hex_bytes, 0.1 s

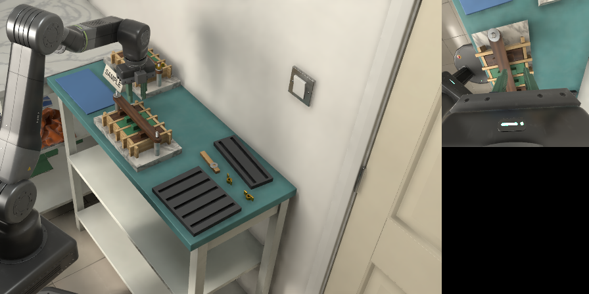R -187 1103 1460, 0 100 0, 87 0 50, 34. Base. Camera 1234, 5 66 75, 100 -7 0

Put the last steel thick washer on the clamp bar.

6F8878831800800800B0C800800800
